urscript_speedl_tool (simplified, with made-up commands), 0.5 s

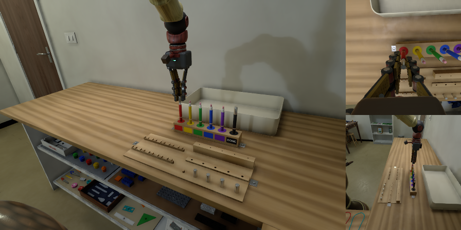R 13 280 753, 0 100 1, 85 0 -53, 11. Base. Camera 436, -3 44 90, 100 7 0

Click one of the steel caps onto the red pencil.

speedl(in_tool([-0.002, 0.001, 0.021, 0.00, 0.00, 0.00]), a=5)
rq_move(255)
set_base([0.000, 0.000, 0.000])
